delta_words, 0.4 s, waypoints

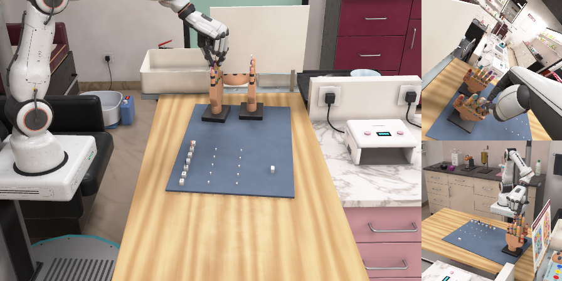R 3 593 1583, 6 100 -1, 98 -6 -20, 0, tips 22 52 176, 23 79 177, 10 64 90, -14 60 80, -31 60 73. Base. Camera 823, -1 50 87, 100 2 0

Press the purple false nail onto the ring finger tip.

R left 1 tipaway 0t503520493i503483493m500501498r500502497l500501498 B500500500
